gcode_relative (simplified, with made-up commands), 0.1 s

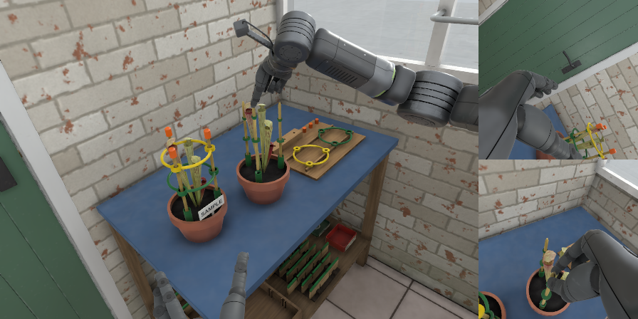R 699 -84 351, 34 25 -90, 59 -81 0, 0, tips 15 37 124, 16 55 126, 6 45 65, -10 42 57, -22 41 52. L 448 306 304, 81 -57 8, -58 -81 10, 96, tips 15 12 123, 21 -106 124, 4 -106 125, -13 -107 122, -28 -104 102. Base. Camera 192 446 679, 61 -55 -56, -71 -70 -9

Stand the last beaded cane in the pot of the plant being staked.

T1 G91 G1 X0.3 Y-0.5 Z-2.6
